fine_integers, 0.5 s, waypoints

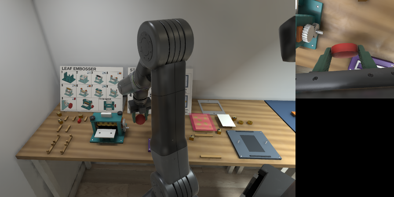R 424 -149 121, 8 -3 -100, -36 -93 0, 54. Base. Camera -102 252 693, 63 -54 -56, -65 -76 0
42408,-14928,12093,30732,-5753,1236,5441,0,0,0

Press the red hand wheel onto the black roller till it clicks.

43004,-14422,11466,31106,-642,4303,4453,-6,4,1
